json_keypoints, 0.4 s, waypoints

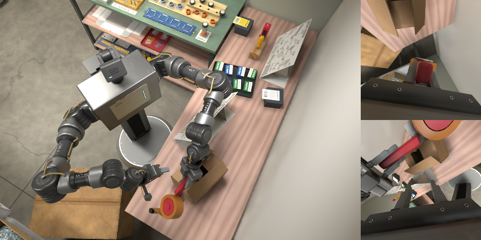R 523 -83 1222, 8 57 -82, -19 -79 -58, 47. L 622 -25 1193, 27 -51 -82, 92 -12 38, 22. Base. Camera 753 -124 2342, -32 22 -92, 60 80 -2
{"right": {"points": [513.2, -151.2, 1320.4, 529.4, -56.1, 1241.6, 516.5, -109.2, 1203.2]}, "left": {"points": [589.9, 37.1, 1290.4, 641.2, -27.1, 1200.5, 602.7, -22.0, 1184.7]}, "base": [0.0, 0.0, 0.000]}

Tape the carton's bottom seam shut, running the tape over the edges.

{"right": {"points": [488.6, -120.5, 1306.7, 497.1, -0.9, 1254.0, 537.2, -76.4, 1193.4]}, "left": {"points": [619.4, 34.7, 1335.7, 665.5, -20.7, 1239.2, 650.5, -11.3, 1228.9]}, "base": [0.1, 0.0, 0.000]}
